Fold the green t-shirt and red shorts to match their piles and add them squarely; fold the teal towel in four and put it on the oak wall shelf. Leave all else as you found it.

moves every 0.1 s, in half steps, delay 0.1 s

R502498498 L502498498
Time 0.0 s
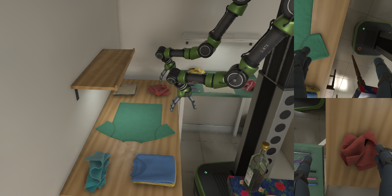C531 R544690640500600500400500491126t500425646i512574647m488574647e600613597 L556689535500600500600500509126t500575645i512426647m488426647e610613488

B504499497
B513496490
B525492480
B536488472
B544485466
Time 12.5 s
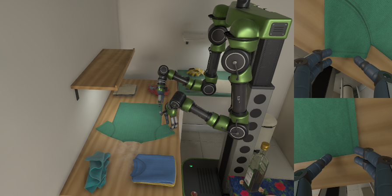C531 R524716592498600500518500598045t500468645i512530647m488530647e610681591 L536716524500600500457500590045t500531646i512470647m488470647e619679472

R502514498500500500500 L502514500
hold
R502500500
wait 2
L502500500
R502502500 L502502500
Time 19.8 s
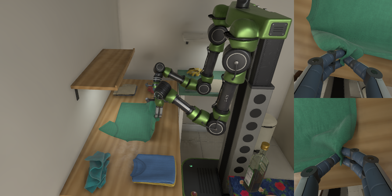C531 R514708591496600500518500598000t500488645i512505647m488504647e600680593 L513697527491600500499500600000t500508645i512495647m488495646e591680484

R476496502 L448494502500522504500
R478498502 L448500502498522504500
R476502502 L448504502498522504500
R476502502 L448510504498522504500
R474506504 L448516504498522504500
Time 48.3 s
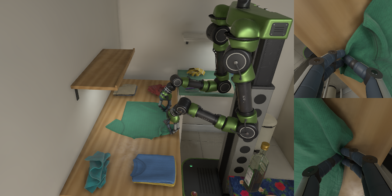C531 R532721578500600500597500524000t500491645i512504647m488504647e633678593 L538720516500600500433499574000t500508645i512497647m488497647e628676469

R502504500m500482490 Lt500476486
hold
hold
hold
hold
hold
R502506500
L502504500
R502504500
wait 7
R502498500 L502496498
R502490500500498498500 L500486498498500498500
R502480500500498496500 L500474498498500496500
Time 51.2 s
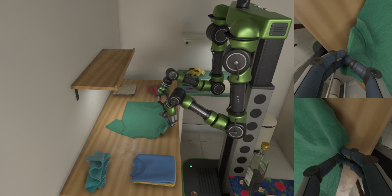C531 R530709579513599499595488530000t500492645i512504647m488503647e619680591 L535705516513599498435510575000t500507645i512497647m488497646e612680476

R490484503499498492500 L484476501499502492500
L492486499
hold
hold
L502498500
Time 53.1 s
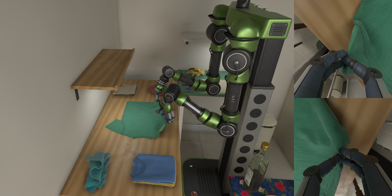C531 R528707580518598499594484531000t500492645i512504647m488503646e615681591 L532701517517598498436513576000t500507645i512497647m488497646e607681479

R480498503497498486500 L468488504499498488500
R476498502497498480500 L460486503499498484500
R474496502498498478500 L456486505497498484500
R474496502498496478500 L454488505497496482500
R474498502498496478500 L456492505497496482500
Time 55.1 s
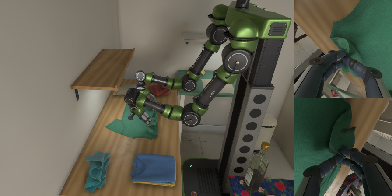C531 R511712582566575493571441539000t500492645i512504647m488503646e572673591 L500707520558581494446544572000t500507645i512497647m488498646e559671491

hold
R502498500500500500500
hold
hold
hold
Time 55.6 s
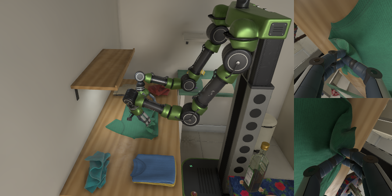C531 R511712582566574493570441539000t500492645i512504647m488503646e572672591 L499707520558581494446544572000t500507645i512497647m488498646e559670491

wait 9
L502500500
R500502500 L498504500
R498506502500500502500 L494510502
R496510502500500504500 L488516501
R494512504 L484520503
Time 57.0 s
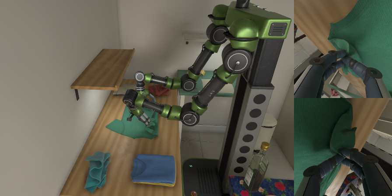C531 R511713582566575493571441539000t500492645i512504647m488503646e572672591 L499708520559581494446544572000t500507645i512497647m488498646e558670491

R492514503502498506500 L482522503
R492514503502498506500 L482524503
R492514503502498506500 L482524501
R494512504500500506500 L484524501
R494510504500500506500 L486520501
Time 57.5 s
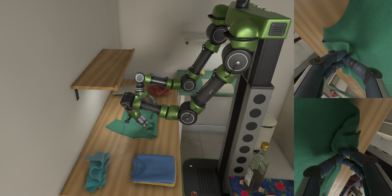C531 R509716582563577494572443539000t500492645i512504647m488503646e572673591 L495713521559581494446544572000t500507645i512497647m488498646e555668492

R496508504 L490514501
hold
L498502500
hold
hold
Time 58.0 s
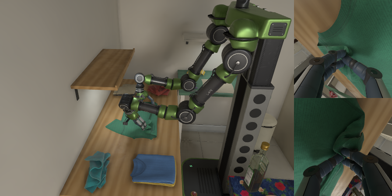C531 R508717583562578494574445540000t500492645i512504647m488503646e572673591 L493716521558581494446544572000t500507645i512497647m488498646e554668492

hold
hold
hold
L502498500498500500500
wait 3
Rt500522488i500483491m500484491 Lt500478488i500519490m500516492
Rt500512493i500493495m500494495 Lt500489493i500508494m500506495
R502498500t500497499i500506499m500507499 Lt500503499i500493499m500492500
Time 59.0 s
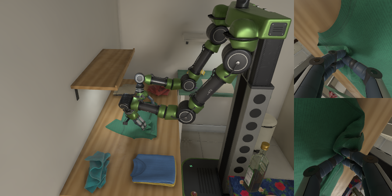C531 R508717583562578494574445540000t500492645i512504647m488503646e572673591 L493716521559581494446545571000t500507645i512497647m488497646e554667492

Rt500490501i500513500m500513501 Lt500511501i500488500m500486501
Rt500488501i500513500m500514501 Lt500513502i500486501m500485502
Rt500490502i500510501 Li500489501
Rt500496500i500504500m500504500 Lt500504500i500495500m500496500
Rt500500501 Lt500501500
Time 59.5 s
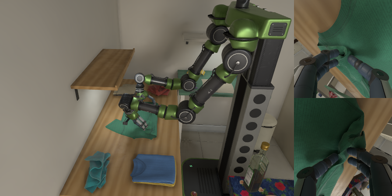C531 R508717583562578494574445540019t500482646i512517646m488518646e572673591 L493716521559581494446545571019t500519645i512483647m488483646e554667492

Lt500499500
Rt500504499i500498500m500497500
R502496498t500508497i500494499m500494499 L500496500
hold
R500496500t500503499i500497499m500497499
R500496500i500499500 L502496500
Rt500498501m500501500
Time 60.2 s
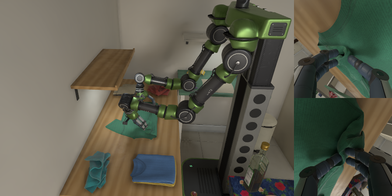C531 R507717583562578494574445540007t500488644i512512645m488512645e572673591 L492716521559581494446545571019t500518645i512483647m488483646e553667492

Ri500501501
Rt500498501
Rt500498501i500501501m500501501
Rm500501501
hold
Lt500503500i500498500m500497500
R496492500500500504500t500498500i500502500m500502500 L496492498502500506500t500505500i500495500m500495500
R490484499501500510500t500493500i500507500m500507500 L488484499503500514500
R482476499501500518500t500489500i500511500m500511500 L482474499504498524500i500497500
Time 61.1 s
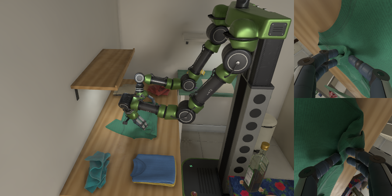C531 R507716583561579494574446540013t500484645i512515647m488515646e572673591 L492715521557582494445544571025t500521646i512480647m488480646e554668492

R480470499502498522500t500490500i500510500m500510500 L478466498504500532500
R484466499502498526500 L484464497505502536500
R490466501502496528500 L492464495505506538500
R496466504500494528500 L500468494505512536500
R500468506500492528500 L504468494505514536500
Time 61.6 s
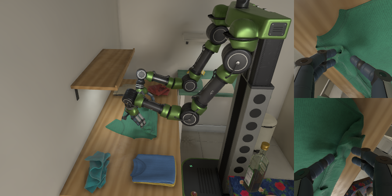C531 R503710583547588496582459540035t500473645i512525647m488526646e576674591 L488709521537593497438527574028t500523646i512478647m488478647e561672490

R501468508500492528500 L506470494505516536500
R501470512500492530500 L506472494505516536500
R503470514500492530500 L507474492505516536500
R505472516500492530500 L507474492505516536500
R507476519500492528500 L507476490505516536500
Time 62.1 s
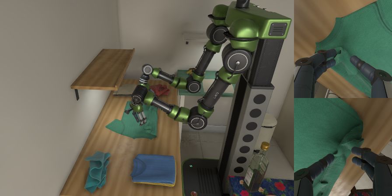C531 R502704586526597498586478545035t500473645i512526647m488526646e584677592 L488703520509600498443506582028t500523646i512478647m488478647e572676488

R507478521500494528500 L507478490505516536500
R506480523502492528500 L507480488504518534500
R506484525502490526500 L505482488502520532500
R508486529502488524500 L503484486500524530500
R510488535502486524500 L503486484498526528500
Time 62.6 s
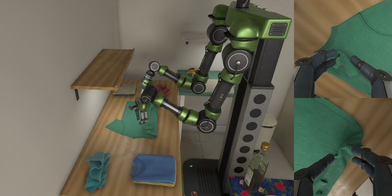C531 R503700590508600500586493550035t500473645i512526647m488526646e593679592 L488699518486599501453493588028t500523646i512478647m488478647e583679485

R513488543502486524500 L503486482496528528500
R517490549502484524500 L502488478494530528500
R518492555502484522500 L502488476494530528500
R520492560502484522500 L502490474494530526500
R518496553503488518500 L502492476494524522500
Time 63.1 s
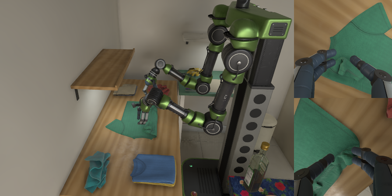C531 R505698601490599501580508560035t500473645i512526647m488526646e602680593 L488696513466594503476488596028t500523646i512478647m488478647e590680482

R515496543503490516500 L501494480495520518500
R510498527 L501496486497512512500
hold
hold
hold
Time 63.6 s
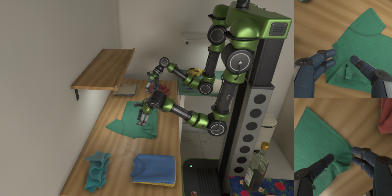C531 R507698607482598502576513564035t500473645i512526647m488526646e605681592 L488695511458591505486488598028t500523646i512478647m488478647e592680482

R504500494500502500500 L509502513500502496500t500497500i500503500m500502500
R509500489500504500500 L516506527503504490500t500489500i500511500m500511500
R513502483498508502500 L523512544507506486500t500496499i500503499m500503499
R516502477498510502500 L528514554509508483500t500489496i500509497m500509497
R518506475498512504500 L532518560511510481500t500495500i500505500m500505500
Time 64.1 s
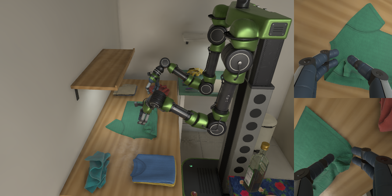C531 R509698604482598502578513561035t500473645i512526647m488526646e608681592 L490697516464593508488487598014t500516644i512485646m488484646e592680482

R518506473498512504500 L533518565512510479500t500498501i500503501m500503501
R518510473498512504500 L531522564512510477500t500500502i500502501m500501501
R518510473498512502500 L529520566510510477500t500497499i500503499m500502499
R518512473498514502500 L529522566510510479500t500488494i500510496m500509496
R520514473498512502500 L529522566512510479500t500498500i500502500m500501500
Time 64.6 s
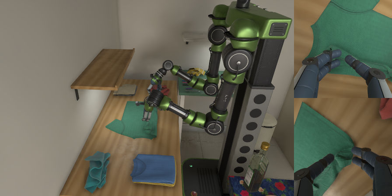C531 R511700599480598502583515554035t500473645i512526647m488526646e615681590 L496701529479596516492482598005t500511645i512490646m488488646e588680484

R520514471498512504500 L529524566513508481500t500494498i500505499m500504499
R522516470 L529522568513508481500t500492496i500507497m500507497
R522516470500508504500 L531522574513506483500t500505502i500496501m500498501
R522520470500506504500 L531524576513506483500m500496502
R520524471500506504500 L527526572515506485500m500495503
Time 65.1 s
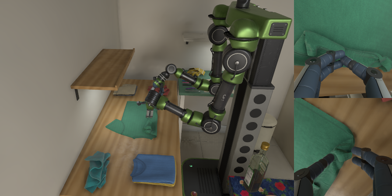C531 R515703594479598503586518548035t500473645i512526647m488526646e624680589 L503706543493597525495474597000t500506643i512494645m488493644e586680486

R518530475498506504500 L524530562515506485500
R511540481498504504500 L519536545513506489500i500499501
R503546488 L514544531509504493500
R496548494500502502500 L509542519
R494542498 L503538508502500498500
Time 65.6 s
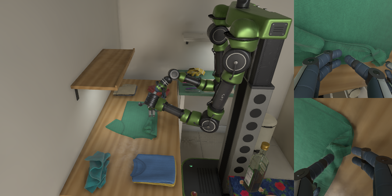C531 R517711589477597502587520545035t500473645i512526647m488526646e630679589 L507714554503594533496467594005t500512645i512489647m488489647e585679487

R496528500 L502524502
L502512500
hold
hold
hold
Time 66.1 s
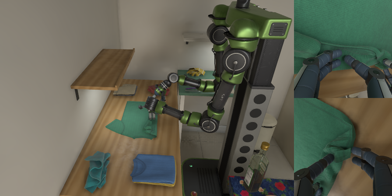C531 R517716589476597503587520544035t500473645i512526647m488526646e630679589 L507718555503594534495466594005t500512645i512489647m488489647e586679487

hold
L502500498
L502502498
L502504500
L502504500
hold
L502502498
L502504498
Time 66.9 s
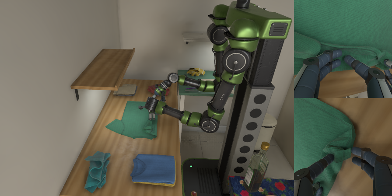C531 R517716589476597503587520544035t500473645i512526647m488526646e630679589 L507719555503594534495466594005t500512645i512489647m488489647e586679487

hold
hold
L502500500
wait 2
Rt500504500i500495500m500495500
hold
Ri500495500 Li500499500
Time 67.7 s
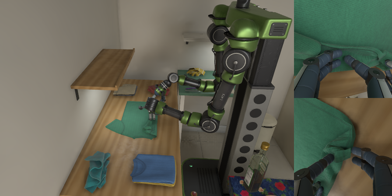C531 R517716589476597503587520544032t500475645i512524647m488524646e630679589 L507719555503594534495467594005t500512645i512490647m488489647e586679487

Rt500504500i500495500m500495500
Rt500504500i500495500m500495500
R500500498i500495500m500495500
Rt500504500i500495500m500495500
Rt500504500i500495500m500495500
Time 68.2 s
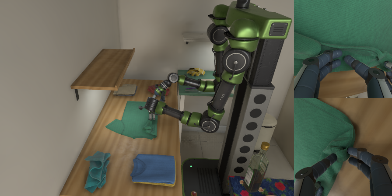C531 R516716589476597503587520544018t500481645i512516647m488516646e630679589 L507719555503594534495467594005t500512645i512490646m488489647e586679487

Ri500495500m500495500
R502498500t500504501i500495500m500495500
Rt500504501i500494500m500495500 Li500499501
Rt500504500i500494500m500495500
Rt500506500i500494500m500495500
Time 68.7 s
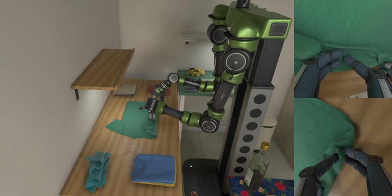C531 R516716589476597503587520544006t500486646i512509647m488509647e630679589 L507719555503594534495467594005t500512645i512490647m488489647e586679487

Rt500506500i500494500m500495500
Ri500494500m500495500
Rt500507499i500494499m500494499
Rt500503499m500493499
Rt500512495i500490495m500491496 Lm500501500
Rt500521489i500483491m500484492 Li500498500
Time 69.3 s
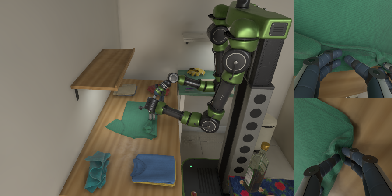C531 R516716589476597503587520544000t500491646i512504647m488504647e630679589 L507719555503594534495467594005t500512645i512489646m488490647e586679487

Rt500528484i500478488m500479488
Rm500480489
hold
Lm500499500
Li500499501
R500500500
hold
hold
hold
R500498500
hold
hold
R500500498
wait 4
R500490504496500496500
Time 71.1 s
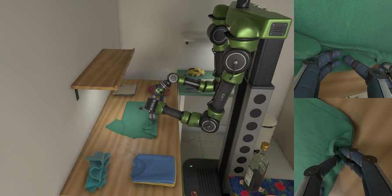C531 R516716589476597503587520544000t500491646i512504647m488504647e630679589 L507719555503594534495467594005t500512645i512490647m488490646e586679487

R497482508491500491500
R495474516485500485500
R493470518479500482500 L500502500
R492470522477500478500
R490472521477500478500
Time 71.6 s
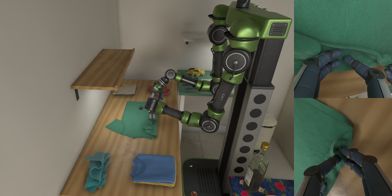C531 R515712592486599492589516542000t500492646i512504647m488504647e621680589 L507719555503594534495466594005t500512645i512490646m488490646e586679487

R490480523477500478500 Li500498501
R490486523477502478500 L502502498
R488492523476502476500
R488496523476500476500
R486500523478500476500
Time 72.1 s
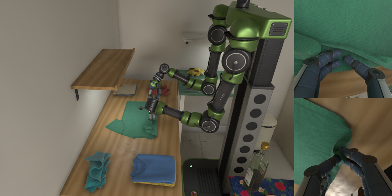C531 R513709596501597475591509540000t500492646i512504647m488504647e607681592 L507719555503594534495466594005t500512645i512490646m488490646e586679487

R486502525477500478500
R484504525477500478500
R484506525477500478500 Lm500499501
R482510525477500478500 Li500497501
R482512525477500478500
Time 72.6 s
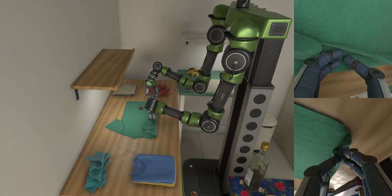C531 R509710601518589458592500539000t500492646i512504647m488504647e595679597 L507719555503594534495466594004t500512645i512491646m488490647e586679487

R484514521481500481500 Li500496502
R489510517487500485500
R495506510493500491500 Lm500498501
Li500495502
Li500494502m500497501
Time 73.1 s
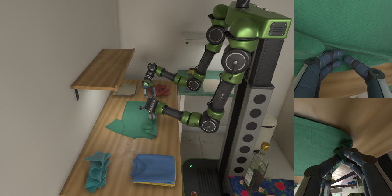C531 R508712604525583451592495539000t500492646i512504647m488504647e587677602 L507719555503594534495466594004t500512645i512491646m488490647e586679487

hold
Li500494502
Li500494502
Li500493502
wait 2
Li500493502
Lm500497501
R500500500
R500504502 Lm500497500
R500508502 Li500493502
R502512502 L502502498
R502514502
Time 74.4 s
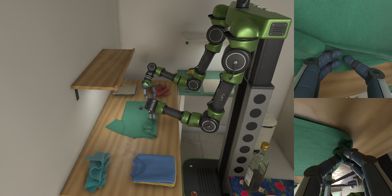C531 R508713604525583451592495539000t500492646i512504647m488504647e587677602 L507719555503594534496466594005t500512645i512490646m488489646e586679487

R502516502
R502518504 Lm500498501
R502516502
R502512502
hold
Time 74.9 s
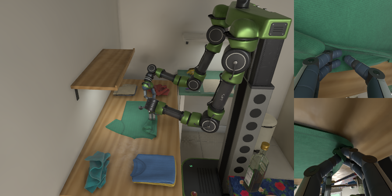C531 R508717605525583451592495539000t500492646i512504647m488504647e587677602 L507719555503594534496466594006t500512645i512490646m488489646e586679487

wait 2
Lm500499501
hold
Rt500525486m500482490
Rt500518490i500487492m500488493 Lm500499501
Rt500503497i500501497m500502498
Rt500493500i500511499m500511500 Li500493503
Rt500490500i500512499m500512500
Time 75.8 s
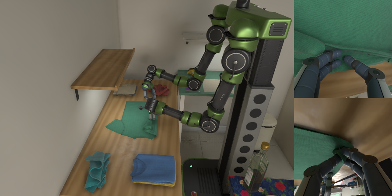C531 R508717605525583451592496539000t500491645i512505646m488506646e587677602 L507719555503594534496466594005t500512645i512490646m488490647e586679487

Rt500490501i500512501m500512501
Rt500495501i500506501m500505501
Rt500499500i500502500
Rt500501500i500499500m500499500
R500498498
R500496498
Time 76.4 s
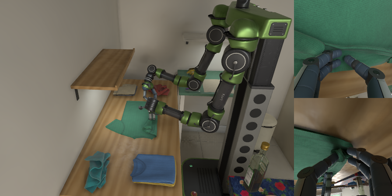C531 R508717605525584451592495539017t500482646i512516646m488516647e588677602 L507719555503594534496466594006t500512645i512489647m488489647e586679487

Li500494502m500499500
hold
hold
R502498498
hold
L502502498
R502498498
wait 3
R498484504504500504500t500496500i500504500m500504500 L502486496t500505501i500490502m500495500
R495468510509500509500t500494500i500506500m500506500 L502470494t500512501i500481501m500486500
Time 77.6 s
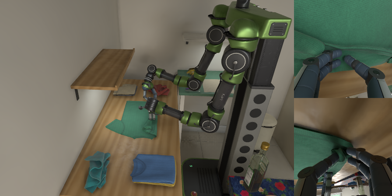C531 R507717605525584451592496539017t500482646i512516646m488517647e588677602 L507719555503594534496466594007t500512645i512488647m488489647e586679487

R491452515515502513500 L501452488498496502500t500511500i500480500
R489448517521502516500 L497442482496490504500m500492500
R485448519523502518500 L490442471492482505500i500500499m500498500
R483450519525502520500 L483446461489476507500i500506499m500501500
R481454519525502522500 L472454450485472509500i500508499
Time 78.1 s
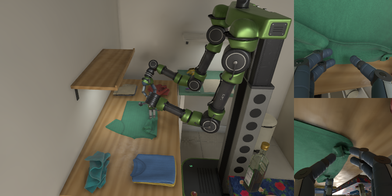C531 R504707609515592463593500538028t500477646i512522646m488522647e589678601 L506709551498595530489470595031t500523645i512473647m488477647e587680486

R479460517525502522500 L464458441485472511500
R475468514525502522500 L456464437483470511500
R471474512525502520500 L454468437483470513500i500501500
R466482506525502522500 L452474442485468513500
R460490501524502524500 L452480446489468513500
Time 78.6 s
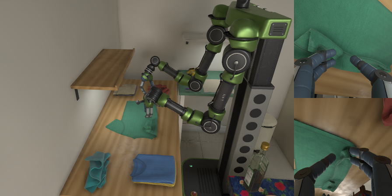C531 R497700613498598482592509537028t500477646i512522646m488522647e589678599 L495701538484597517469479593029t500523645i512478646m488478647e587680486

R450496498524502526500 L451484452491468513500
R440498494522502526500 L447486456493468514500
R428498491522502528500 L443488458493466514500
R423500488520502528500 L441490462493468514500
R431500487518502523500 L450494468495472512500
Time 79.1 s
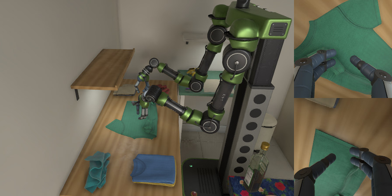C531 R485700612482598496591518538028t500477646i512522646m488522647e589678597 L485699529474596508451480585029t500523645i512478646m488478647e585679486

R447498490515502517500 L462496477495478510500
R469498492509502511500 L477498486
L490498493
hold
hold
